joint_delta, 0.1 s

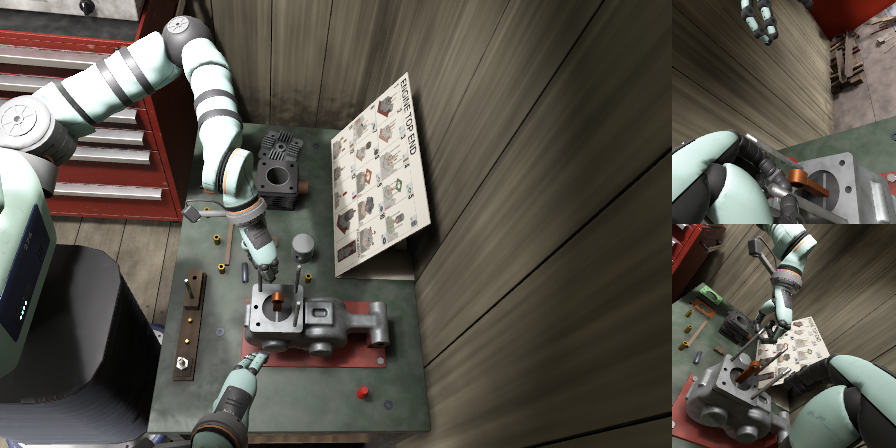R joints 65 76 -23 112 135 -82 7, 474 -184 1082, 7 20 -98, 37 91 21, 81, tips 13 -10 103, 18 89 104, 3 90 105. L joints 107 62 -79 116 102 -60 49, 488 35 1017, 2 -3 -100, -63 78 -4, 0, tips 14 -30 90, 16 -46 92, 5 -37 56. Torso joints 189. Base. Camera 512 -331 1797, 12 51 -85, 99 -2 13

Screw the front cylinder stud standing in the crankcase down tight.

Rt500500500 L455494544451627506249500t503482489i504517487m500500498 B500500500
